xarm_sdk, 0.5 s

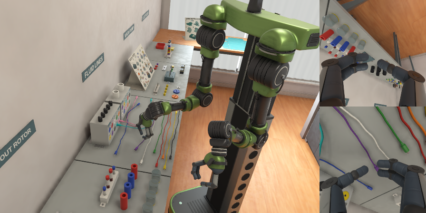R 447 -211 917, 10 2 -99, -33 94 -2, 17, tips 0 -18 130, 12 17 130, -12 16 130. L 398 338 1088, 47 -6 -88, -16 97 -15, 17, tips 0 18 129, 12 -16 130, -12 -16 130. Base. Camera 865 930 1895, -35 -77 -53, -93 37 7
right.set_servo_cartesian([446.5, -210.5, 916.9, -179.0, 6.0, -160.5])
right.set_gripper_position(116)
right.move_thumb(0.0, -17.7, 129.6)
right.move_index(11.5, 17.0, 130.2)
right.move_middle(-11.5, 16.5, 130.5)
left.set_servo_cartesian([398.2, 337.5, 1088.0, -170.2, 26.6, -166.0])
left.set_gripper_position(116)
left.move_thumb(0.0, 17.9, 129.3)
left.move_index(11.5, -16.5, 130.1)
left.move_middle(-11.5, -16.5, 130.1)
base.move(0.0, 0.0, 0.0)

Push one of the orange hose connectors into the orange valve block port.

right.set_servo_cartesian([375.2, -77.2, 900.2, -179.1, 6.8, -124.2])
right.move_thumb(0.0, -17.3, 129.4)
right.move_index(11.5, 17.0, 130.5)
right.move_middle(-11.5, 16.3, 130.5)
left.set_servo_cartesian([398.0, 337.5, 1088.1, -170.2, 26.6, -166.0])
left.set_gripper_position(119)
left.move_thumb(0.0, 17.9, 129.1)
left.move_index(11.5, -16.8, 130.3)
left.move_middle(-11.5, -16.8, 130.3)
base.move(0.1, -0.1, 0.0)
